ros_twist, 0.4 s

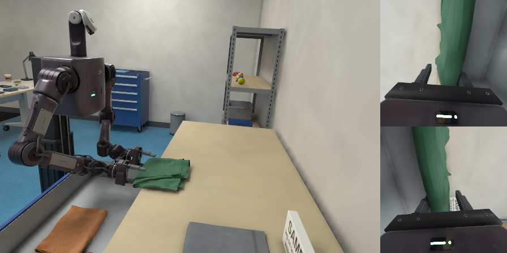R 416 -141 822, 99 10 -11, 11 0 99, 60. L 417 24 822, 99 -8 -11, -11 0 -99, 60. Base. Camera 760 -1202 1417, -12 95 -29, 99 14 6

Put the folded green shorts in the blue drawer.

right_twist: {linear: {x: 0.000, y: 0.000, z: 0.010}, angular: {x: -0.01, y: 0.05, z: 0.00}}
right_gripper: {position: 0.060}
left_twist: {linear: {x: 0.002, y: -0.001, z: 0.009}, angular: {x: 0.01, y: 0.04, z: 0.00}}
left_gripper: {position: 0.060}
cmd_vel: {linear: {x: 0.000, y: 0.000}, angular: {z: 0.000}}
